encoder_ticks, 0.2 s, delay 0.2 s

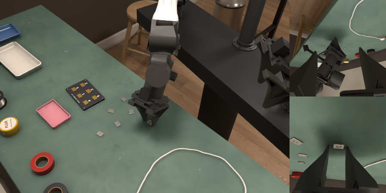R joints 49 51 66 35 103 22, 433 101 14, 46 20 -86, -40 92 0, 30. L joints -17 -32 120 72 60 -50, 247 300 201, 44 -39 -81, 62 78 -4, 75. Camera 722 545 667, -36 -59 -72, -85 53 -1
2608,2627,2800,2451,3216,2302,30,1849,1685,3409,2868,2729,1482,75

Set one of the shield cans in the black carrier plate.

2608,2628,2800,2448,3215,2304,15,1849,1685,3409,2868,2729,1482,75
